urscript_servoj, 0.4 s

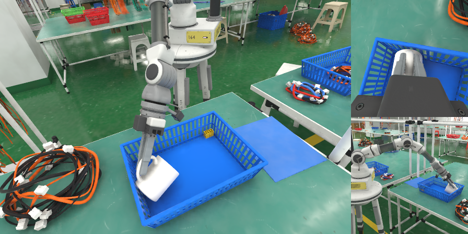R joints -8 70 8 64 112 -18 -69, 779 118 113, 64 -7 -77, -53 -76 -37, 14. Torso joints 366. Camera 1003 325 510, -71 -31 -64, -33 94 -8
servoj([-0.1476, 1.2170, 0.1333, 1.1186, 1.9545, -0.3089, -1.1984])
rq_move(211)
set_torso([0.366])

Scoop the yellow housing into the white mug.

servoj([-0.0931, 1.2500, 0.1884, 1.0523, 1.9701, -0.3285, -1.2888])
rq_move(255)
